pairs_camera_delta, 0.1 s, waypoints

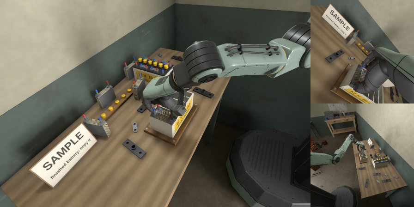R 21 30 578, 16 61 78, -86 -31 42, 46, tips 20 12 149, 20 98 150, 8 54 76, -14 51 67. Base. Camera 539, -9 -71 -70

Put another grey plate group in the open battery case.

position x=+0 y=+3 z=+3 rotation rx=-0.4 ry=-0.7 rz=-0.5 grip=-15 thumb thumb_x=+1 thumb_y=+24 thumb_z=-3 index index_x=+2 index_y=-25 index_z=-3 middle middle_x=+0 middle_y=-1 middle_z=+1 ring ring_x=+0 ring_y=-1 ring_z=+0
